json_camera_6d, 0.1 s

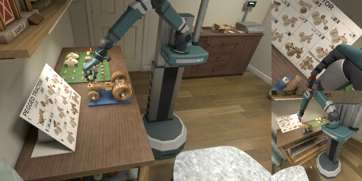R -266 -63 998, 0 85 52, -95 16 -27, 2, tips 15 34 124, 16 58 126, 7 44 63. Base. Camera 1560, 4 -80 -59
{"arm": {"position": [-0.266, -0.063, 0.998], "rotation": [0.313, 0.499, -0.808, -0.950, 0.162, -0.268], "gripper": 0.002, "thumb": [0.015, 0.034, 0.124], "index": [0.016, 0.058, 0.126], "middle": [0.007, 0.044, 0.063]}, "base": [0.000, 0.000, 0.000]}

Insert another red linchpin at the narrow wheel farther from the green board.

{"arm": {"position": [-0.266, -0.063, 0.998], "rotation": [0.312, 0.501, -0.808, -0.950, 0.160, -0.268], "gripper": 0.000, "thumb": [0.016, 0.043, 0.122], "index": [0.018, 0.049, 0.122], "middle": [0.007, 0.044, 0.063]}, "base": [0.009, 0.000, 0.000]}
